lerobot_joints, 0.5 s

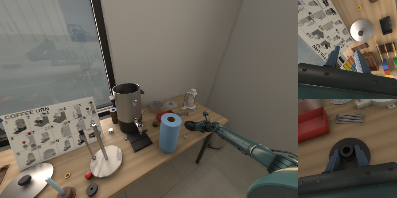R joints 26 54 -36 61 -83 20 -40, 592 -502 23, 81 10 -58, 13 -99 1, 38. L joints 105 74 -77 111 -94 104 -83, 436 383 380, 33 13 -94, -85 48 -23, 40. Torso joints 409. Base. Camera 117 -23 591, 84 -22 -50, -25 -97 0
{"right_j1.pos": 25.6, "right_j2.pos": 54.5, "right_j3.pos": -36.0, "right_j4.pos": 60.6, "right_j5.pos": -82.6, "right_j6.pos": 20.0, "right_j7.pos": -40.1, "right_grip.pos": 34, "left_j1.pos": 105.4, "left_j2.pos": 73.6, "left_j3.pos": -76.7, "left_j4.pos": 110.8, "left_j5.pos": -93.5, "left_j6.pos": 103.7, "left_j7.pos": -82.7, "left_grip.pos": 37, "t1.pos": 408.7, "forward.pos": 0.0, "left.pos": 0.0, "turn_left.pos": 0.0}

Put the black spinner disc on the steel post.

{"right_j1.pos": 26.3, "right_j2.pos": 57.0, "right_j3.pos": -38.1, "right_j4.pos": 63.9, "right_j5.pos": -85.7, "right_j6.pos": 19.5, "right_j7.pos": -34.0, "right_grip.pos": 0, "left_j1.pos": 105.4, "left_j2.pos": 73.6, "left_j3.pos": -76.7, "left_j4.pos": 110.9, "left_j5.pos": -93.5, "left_j6.pos": 103.7, "left_j7.pos": -82.7, "left_grip.pos": 37, "t1.pos": 408.8, "forward.pos": 0.0, "left.pos": 0.1, "turn_left.pos": 0.0}
